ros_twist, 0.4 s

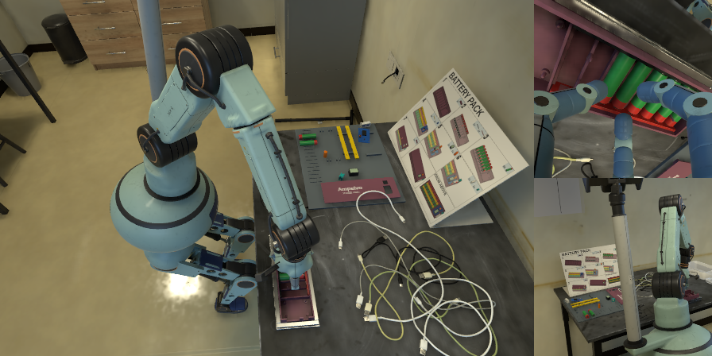R 264 -294 67, 1 17 -99, 0 99 17, 31, tips 0 -24 147, 19 12 146, -19 12 146. Base. Camera 213 -659 880, 1 64 -77, 100 -6 -5

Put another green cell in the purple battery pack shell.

twist: {linear: {x: 0.044, y: 0.189, z: 0.074}, angular: {x: -0.07, y: 0.02, z: 0.00}}
gripper: {position: 0.032}
thumb: {thumb_x: 0.000, thumb_y: 0.000, thumb_z: 0.000}
index: {index_x: 0.000, index_y: 0.000, index_z: 0.000}
middle: {middle_x: -0.004, middle_y: 0.001, middle_z: 0.001}
cmd_vel: {linear: {x: 0.000, y: 0.000}, angular: {z: 0.000}}
